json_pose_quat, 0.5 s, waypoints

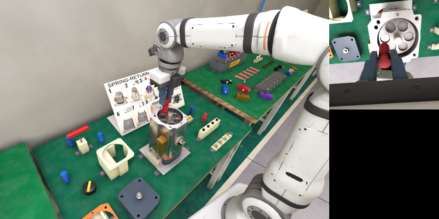R 457 94 1073, 0 0 -100, 18 -98 0, 21. Base. Camera 59 390 1451, 61 -46 -65, -54 -84 8
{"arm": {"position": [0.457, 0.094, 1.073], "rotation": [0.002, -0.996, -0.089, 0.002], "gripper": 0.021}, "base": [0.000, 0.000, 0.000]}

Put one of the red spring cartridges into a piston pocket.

{"arm": {"position": [0.459, 0.092, 1.021], "gripper": 0.011}}
